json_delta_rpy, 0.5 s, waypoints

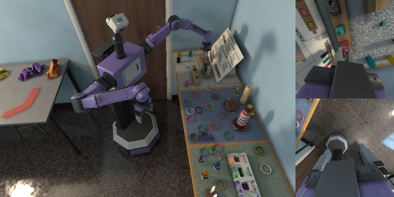R 450 -269 313, 0 0 -100, 0 -100 0, 94. L 411 661 95, 0 0 -100, -97 -23 0, 19. Base. Camera 925 -753 1263, -43 48 -77, 80 59 -9

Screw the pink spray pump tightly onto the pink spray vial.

{"right": {"position": {"x": -0.1, "y": -0.2, "z": 0.0}}, "left": {"position": {"x": 1.2, "y": -0.4, "z": -0.3}, "rotation": {"roll": 0.0, "pitch": 0.2, "yaw": -58.6}, "grip": 0.13}, "base": {"forward": -0.1, "left": 0.0, "turn_left": 0.0}}
